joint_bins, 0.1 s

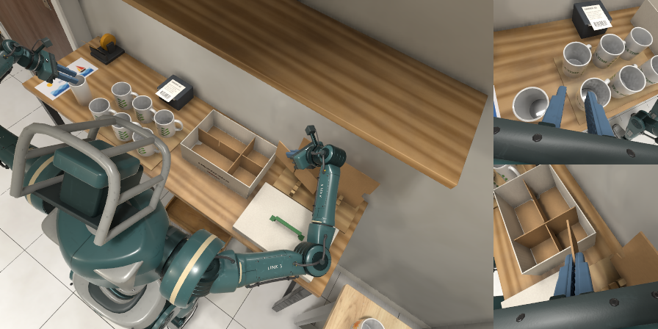R joints 69 51 -51 79 -80 81 -46, 570 -251 228, 23 59 -77, 94 -35 1, 2. L joints 28 102 -42 70 -33 66 -77, 407 609 215, 55 -40 -73, -59 -81 0, 28. Torso joints 383. Base. Camera -72 -333 1149, 48 18 -86, 51 -85 11

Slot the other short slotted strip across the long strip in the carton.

128 125 124 142 115 117 156 1 128 128 128 128 128 128 128 65 128 128 128 128
